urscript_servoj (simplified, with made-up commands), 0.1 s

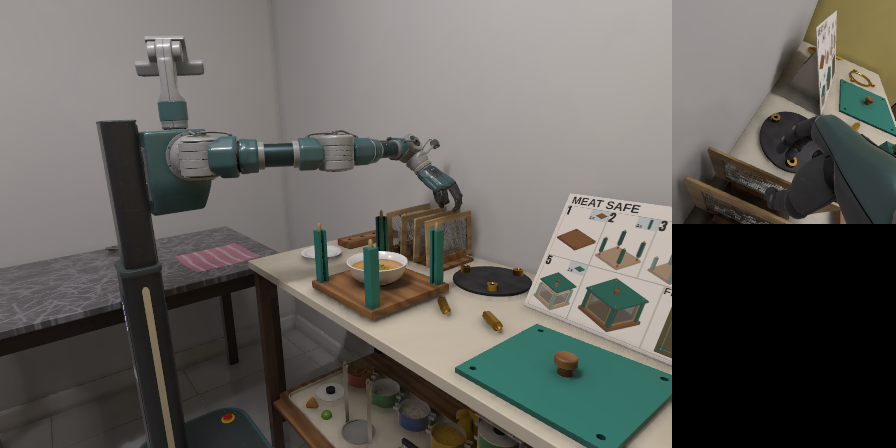R joints 89 27 -92 41 51 -83 115, 766 -345 192, 31 0 -95, 0 -100 0, 42, tips 15 18 125, 24 75 125, 7 75 126, -10 40 66, -21 39 59. Torso joints 698. Base. Camera -255 -1238 476, 54 81 -24, 82 -56 -5
servoj([1.5477, 0.4638, -1.6093, 0.7208, 0.8847, -1.4449, 2.0043])
rq_move(144)
set_thumb([0.015, 0.018, 0.125])
set_index([0.024, 0.075, 0.125])
set_middle([0.007, 0.075, 0.126])
set_ring([-0.010, 0.040, 0.066])
set_little([-0.021, 0.039, 0.059])
set_torso([0.698])
set_base([0.000, 0.000, 0.0000])

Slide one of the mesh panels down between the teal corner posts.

servoj([1.5437, 0.4605, -1.6089, 0.7155, 0.8838, -1.4407, 2.0047])
rq_move(145)
set_thumb([0.015, 0.020, 0.125])
set_index([0.024, 0.074, 0.125])
set_middle([0.006, 0.073, 0.126])
set_base([0.000, 0.000, -0.0001])
